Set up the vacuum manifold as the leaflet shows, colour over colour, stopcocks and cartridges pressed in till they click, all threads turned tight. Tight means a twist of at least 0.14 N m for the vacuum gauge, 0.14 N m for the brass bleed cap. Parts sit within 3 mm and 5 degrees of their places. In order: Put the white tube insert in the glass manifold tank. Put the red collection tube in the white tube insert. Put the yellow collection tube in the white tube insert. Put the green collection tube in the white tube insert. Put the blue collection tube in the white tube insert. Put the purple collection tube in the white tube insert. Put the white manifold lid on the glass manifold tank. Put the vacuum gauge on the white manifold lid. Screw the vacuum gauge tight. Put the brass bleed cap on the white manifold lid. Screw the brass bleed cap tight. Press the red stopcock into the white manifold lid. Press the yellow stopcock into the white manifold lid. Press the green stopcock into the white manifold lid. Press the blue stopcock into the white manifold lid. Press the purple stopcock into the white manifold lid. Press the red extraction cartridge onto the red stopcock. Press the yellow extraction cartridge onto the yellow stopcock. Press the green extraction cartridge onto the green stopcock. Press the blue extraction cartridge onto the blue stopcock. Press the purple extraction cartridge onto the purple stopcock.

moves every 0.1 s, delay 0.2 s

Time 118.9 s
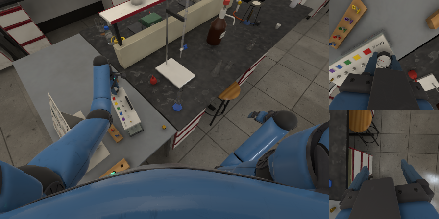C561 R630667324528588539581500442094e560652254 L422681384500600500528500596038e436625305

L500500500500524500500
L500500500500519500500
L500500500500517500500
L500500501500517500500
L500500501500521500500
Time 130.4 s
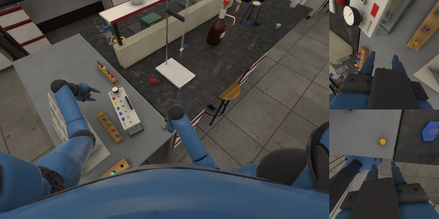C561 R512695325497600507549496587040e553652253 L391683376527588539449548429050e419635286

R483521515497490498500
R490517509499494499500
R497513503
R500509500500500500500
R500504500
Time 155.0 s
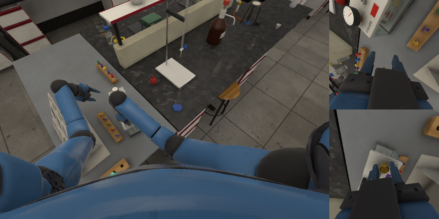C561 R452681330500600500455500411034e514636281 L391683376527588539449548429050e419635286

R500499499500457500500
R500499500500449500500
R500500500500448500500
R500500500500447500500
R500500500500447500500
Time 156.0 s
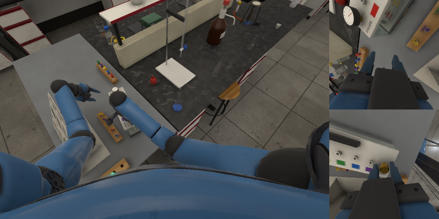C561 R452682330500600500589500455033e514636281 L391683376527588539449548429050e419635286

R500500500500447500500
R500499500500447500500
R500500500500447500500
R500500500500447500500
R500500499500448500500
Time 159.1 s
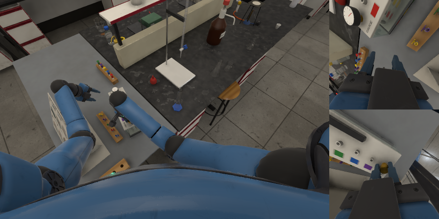C561 R452682330500600500591500460024e514636281 L391683376527588539449548429050e419635286

R499500499500527500500
R499500499500527500500
R499500500500524500500
R500500500500516500500
hold
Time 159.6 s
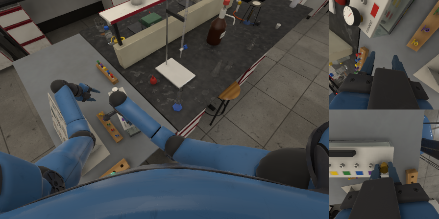C561 R452682330500600500560500420025e514636281 L391683376527588539449548429050e419635286

hold
R500500501500508500500
R500500501500515500500
R500500500500517500500
R500500500500516500500
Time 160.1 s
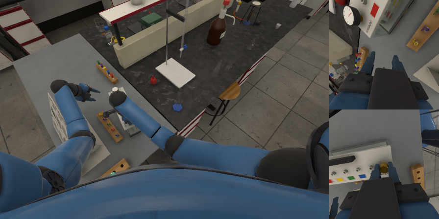C561 R452682330500600500546500411025e514636281 L391683376527588539449548429050e419635286

R500500500500510500500
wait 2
R500500500500501500512 L500499500500500500479
hold
L500500500
hold
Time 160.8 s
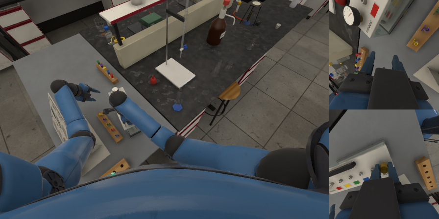C561 R452682330500600500529500404024e514636281 L391683376527588539449548429050e419635286

hold
R500499500
R500498500 L501498499
R501490500 L504493493498501500500
R502483500 L508489485495502501500
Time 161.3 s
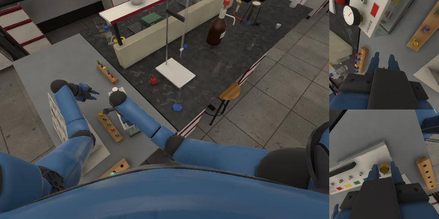C561 R452682330500600500529500404036e514636281 L391683376527588539449548429029e419635286

R509488501501501500500 L516496470490504502500
R518496503501503500500 L524507456486507503500
R531502502502504499500 L528518448483508503500
R541504501503504498500 L530524445481509504500
R545507498503504497500 L530528444481510505500
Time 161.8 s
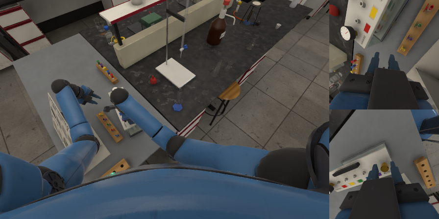C561 R455677330500600501527501404036e517637281 L397681366527592528445539426029e424640281

R545508495503503497500 L528530446482510504500
R544508493503502497500 L524532452484509504500
R544508493503502497500 L519532461487508504500
R544509493503502496500 L511529476492505502500
R544509493503501496500 L505524491497502501500
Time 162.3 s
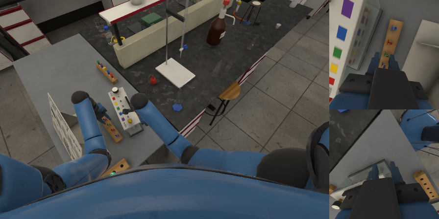C561 R480680329504600506521505402036e532646272 L413697334519597489429507430029e435647268

R544508492503501496500 L502515497
R544508490502500496500 L500506500
R543508487502498495500
R543507486503498495500
R543507486503498495500
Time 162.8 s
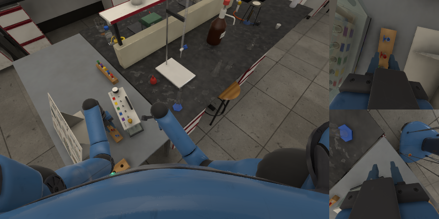C561 R505685324510599512519509402036e547651258 L416708328517597481425500433029e438648265

R543507487502497495500
R543506488502496495500
R543504490502496495500 L500500500
R543499495501494496500
R543494500501492496500
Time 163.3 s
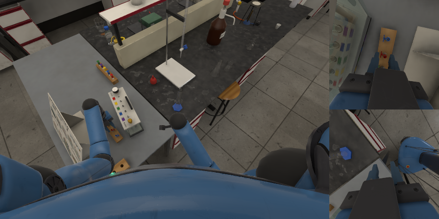C561 R529689317518597517526512404036e560651241 L416708328517597481426500433029e438648265

R543491503500491496500
R544489505499491495500
R544488506500491495500
R543489506500490496500
R543489506500490496500
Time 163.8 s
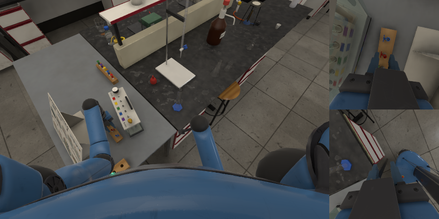C561 R553686317522595521541510409036e560650230 L416708328517597482426500433029e438648265

R544488506500490495500
R544488507501490495500
R544488507501491496500
R544488507501491496500
R544488507501490496500
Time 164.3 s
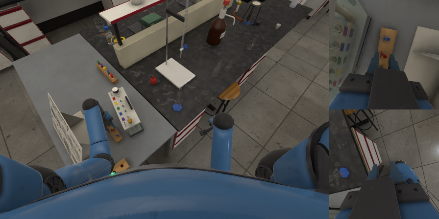C561 R578680320525593526558507419036e552650230 L416708328517597481426500433029e438648265

R544489507501490496500
R544489507501491496500
R544488507501491496500
R544488507501492496500
R544489504502493496500
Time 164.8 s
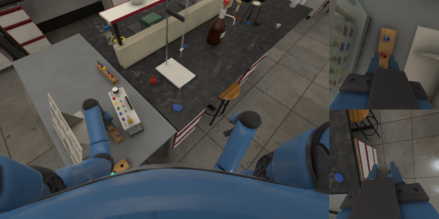C561 R602673323526591532572504431036e550651241 L416708328517597481426500433029e438648265

R543490501502494496500
R537493499502496497500
R528495498502498498500
R515497498
R504499499500500499500
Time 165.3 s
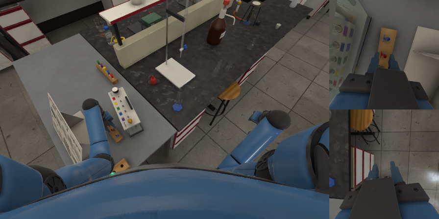C561 R626668325527588539581501441036e558652252 L416708328516597481426500433029e438648265

R500499500
hold
hold
hold
L500507500
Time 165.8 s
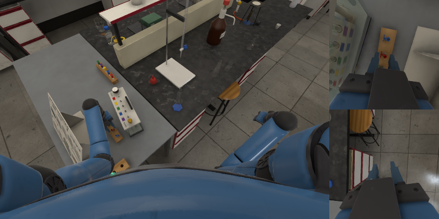C561 R630667324528588539581501442036e560652253 L416708328517597481426500433029e438648265

L499515500
L499516500
L500514500
L500508500
hold
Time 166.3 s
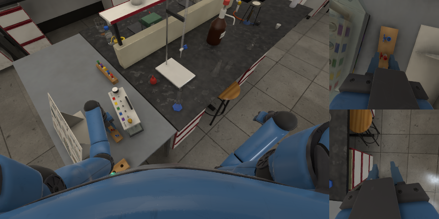C561 R630667324528588539581501442036e560652254 L416713328517597481425500433029e437648266

L500500499
hold
hold
hold
L500500500500500500471
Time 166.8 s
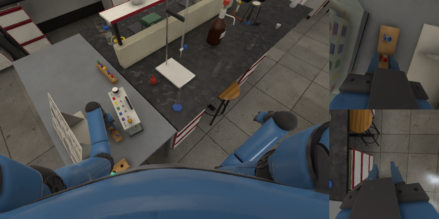C561 R630667324528588539581501442036e560652254 L416715328516597481426500433029e437648266

hold
hold
hold
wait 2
L500492500
L500479501500499500500
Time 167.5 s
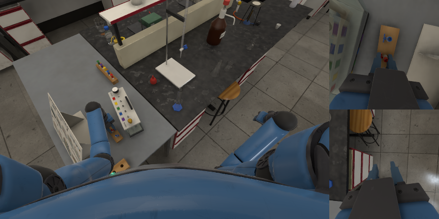C561 R630667324528588539581501442036e560652254 L416715328516597481426500433019e437648266

L499469505500493500500
L497464512500482500500
L495465519500472500500
L494469523500465499500
L494473526500461499500
